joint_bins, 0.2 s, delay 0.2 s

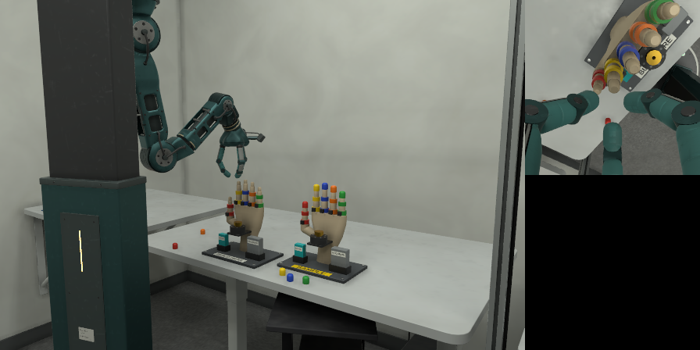R joints 35 2 131 15 -96 163, 363 -166 269, -1 0 -100, -98 20 1, 27, tips 0 -23 152, 18 10 152, -19 11 152. Torso joints 790. Base. Camera -947 -744 459, 93 34 -14, 34 -94 0

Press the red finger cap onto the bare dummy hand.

116 112 118 139 142 103 50 128 128 128 128 128 128 128 128 128 128 128 128 128
